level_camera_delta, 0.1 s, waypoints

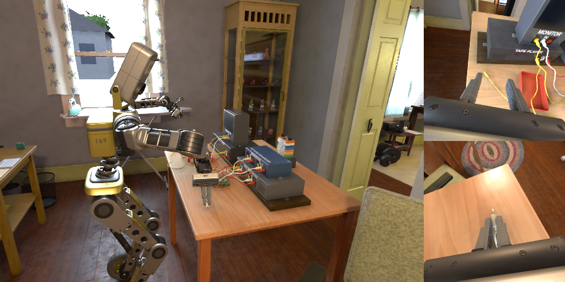R -8 581 947, 11 73 -68, -99 0 -16, 9. L -145 411 1677, 76 64 6, 8 0 -100, 47. Base. Camera 1409, 1 31 95, 100 -2 0

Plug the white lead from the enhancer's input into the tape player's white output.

R496441510500500500498 L500500500500500500501 B500500500
